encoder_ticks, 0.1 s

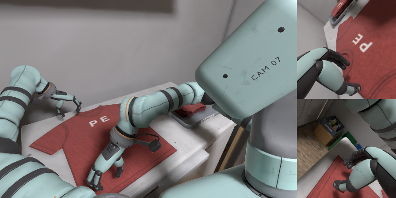R joints 116 11 -70 98 113 -65 18, 293 229 53, 0 0 -100, -35 94 0, 40, tips 13 15 104, 18 67 105, 4 68 105. L joints 81 69 -40 59 143 -105 -28, 641 364 52, 0 0 -100, -36 93 0, 46, tips 13 -10 104, 18 -69 106, 4 -69 105. Torso joints 118. Base. Camera 50 217 447, 81 -29 -51, -31 -95 5
3369,2178,1257,3158,3339,1307,2253,40,13,15,104,18,67,105,4,68,105,2970,2834,1598,2717,3670,858,1733,46,13,-10,104,18,-69,106,4,-69,105,118,0,0,2048

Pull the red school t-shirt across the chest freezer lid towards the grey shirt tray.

3354,2173,1244,3163,3315,1319,2254,46,12,10,104,18,68,106,4,69,105,2950,2830,1603,2724,3658,877,1719,46,13,-10,104,18,-68,106,4,-69,105,118,0,0,2048
